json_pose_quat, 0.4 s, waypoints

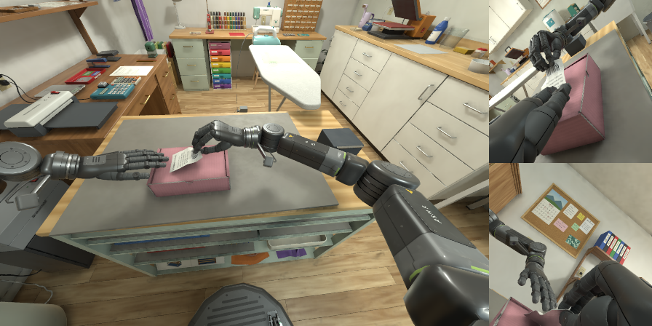R 522 58 134, 2 85 -53, 1 53 85, 0, tips 15 41 124, 22 51 125, 4 53 125, -12 50 121, -27 49 109. L 481 244 59, 9 -29 -95, -31 90 -31, 30, tips 55 -104 75, 27 -143 97, 4 -154 102, -18 -144 98, -40 -123 85. Base. Head -9 39. Camera 157 -12 466, 66 -12 -74, -16 -99 3
{"right": {"position": [0.522, 0.058, 0.134], "rotation": [0.005, 0.011, 0.875, 0.485], "gripper": 0.000, "thumb": [0.015, 0.041, 0.124], "index": [0.022, 0.051, 0.125], "middle": [0.004, 0.053, 0.125], "ring": [-0.012, 0.050, 0.121], "little": [-0.027, 0.049, 0.109]}, "left": {"position": [0.481, 0.244, 0.059], "rotation": [0.023, -0.160, 0.975, -0.153], "gripper": 0.030, "thumb": [0.055, -0.104, 0.075], "index": [0.027, -0.143, 0.097], "middle": [0.004, -0.154, 0.102], "ring": [-0.018, -0.144, 0.098], "little": [-0.040, -0.123, 0.085]}, "base": [0.000, 0.000, 0.000], "head": [-0.159, 0.677]}

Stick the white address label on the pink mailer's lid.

{"right": {"position": [0.522, 0.046, 0.104], "rotation": [0.005, 0.011, 0.907, 0.422], "thumb": [0.017, 0.048, 0.122], "index": [0.021, 0.044, 0.122], "middle": [0.004, 0.052, 0.124], "little": [-0.028, 0.050, 0.109]}, "left": {"position": [0.478, 0.214, 0.029], "rotation": [0.027, -0.161, 0.974, -0.155], "gripper": 0.029, "middle": [0.004, -0.153, 0.103], "ring": [-0.018, -0.145, 0.098], "little": [-0.039, -0.123, 0.085]}}
